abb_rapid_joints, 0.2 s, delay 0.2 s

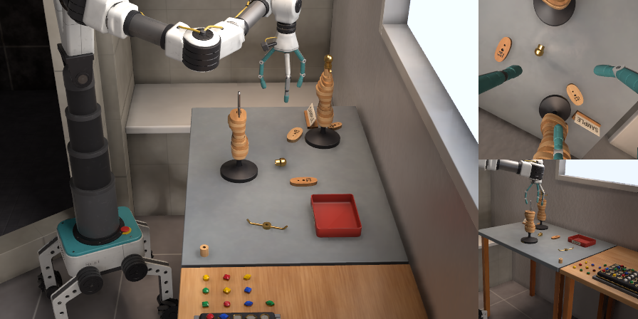R joints 73 57 -71 98 82 -96 -32, 586 -364 248, -1 0 -100, 32 95 0, 118, tips 0 -66 200, 57 32 199, -56 33 200. Torso joints 481. Base. Camera -366 -2156 1285, 34 77 -54, 91 -41 0
MoveAbsJ [72.9,56.8,-70.8,98.2,81.6,-96.2,-32.0], vmax, fine, tool0;
g_MoveTo 118.2;
Set_thumb [0.0,-65.8,199.6];
Set_index [56.8,32.2,199.4];
Set_middle [-56.4,32.9,199.6];
Set_torso [481.2];
Set_base [0.0,0.0,0.0];

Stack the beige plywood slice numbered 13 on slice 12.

MoveAbsJ [71.6,50.2,-71.8,93.8,78.8,-94.7,1.8], vmax, fine, tool0;
g_MoveTo 118.7;
Set_thumb [0.0,-66.4,199.1];
Set_index [57.1,32.5,199.4];
Set_middle [-57.0,32.4,199.5];
